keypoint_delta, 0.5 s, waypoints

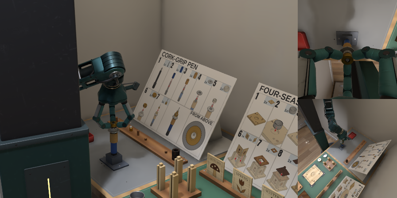R -113 651 1352, 1 100 0, 14 0 -99, 24, tips 0 -20 136, 17 10 135, -18 10 136. Base. Camera 1584, 0 38 93, 100 0 0

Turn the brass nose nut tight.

R500500500521501475475501524t500504499i495497498m506496497 B500500500
